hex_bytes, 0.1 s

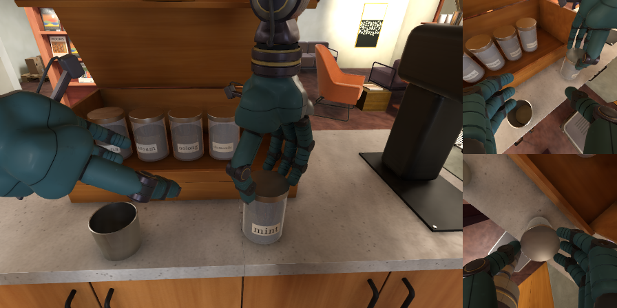R 80 329 453, 2 100 3, 70 -3 71, 97, tips 0 -62 231, 37 52 234, 0 63 234, -37 49 233. L -173 261 380, 40 65 64, 83 4 -56, 126, tips 0 78 232, 37 -76 235, 0 -76 235, -37 -76 234. Camera 487, 0 51 86, 100 0 0

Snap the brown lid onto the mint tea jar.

8028017DC8008008009878008008008008008008008008008008008007FF7FB8038008008005EF800800800800800800800800800800800800
